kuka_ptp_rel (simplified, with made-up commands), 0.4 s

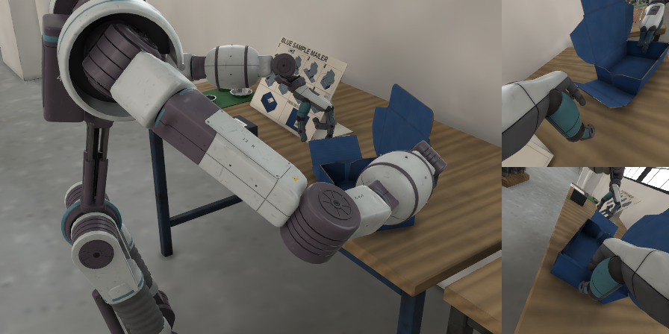R joints 57 42 -61 85 95 -61 -62, 657 -140 850, 2 6 -100, 4 100 6, 0, tips 22 44 152, 25 69 153, 9 56 76. L joints 35 52 -32 94 79 -56 -10, 653 299 887, -13 -26 -96, -85 52 -3, 34, tips 21 -20 153, 21 -95 154, 9 -54 93. Torso joints 556. Base. Camera -107 -1374 1741, 27 84 -47, 95 -31 -2

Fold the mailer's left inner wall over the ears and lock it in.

L: PTP_REL {A1 3.56, A2 -2.13, A3 -1.80, A4 3.20, A5 -1.72, A6 -3.82, A7 2.37}
L: GRIP(33.5)
